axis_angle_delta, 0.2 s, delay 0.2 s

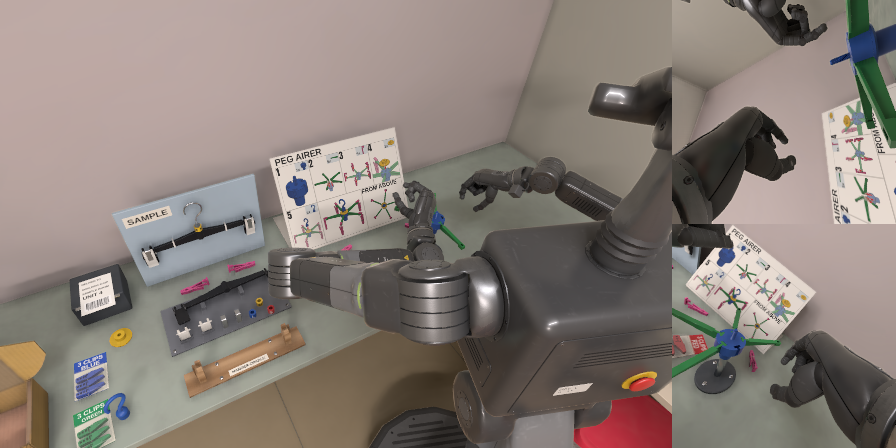R 523 -107 973, 15 25 -96, 79 55 27, 21, tips 15 21 125, 15 72 125, 6 43 74, -10 41 66, -21 39 59. L 487 113 1059, 90 44 -2, -40 79 -46, 10, tips 15 -29 124, 15 -65 126, 6 -43 74, -10 -40 66, -21 -39 60. Base. Camera -302 406 1709, 72 -11 -68, -14 -99 1

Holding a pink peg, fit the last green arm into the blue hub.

right position: 2.3 2.6 -5.2; rotation: 0.64 0.28 -0.72 18.1; gripper: 2.1; thumb: 0.0 0.0 0.0; index: 0.0 0.0 0.0; middle: 0.0 0.0 0.0; ring: 0.0 0.0 0.0; little: 0.0 0.0 0.0
left position: 0.0 0.0 0.0; rotation: -0.96 -0.29 0.02 0.1; gripper: 1.1; thumb: 0.0 0.0 0.0; index: 0.0 0.0 0.0; middle: 0.0 0.0 0.0; ring: 0.0 0.0 0.0; little: 0.0 0.0 0.0
base: 0.0 0.0 0.0
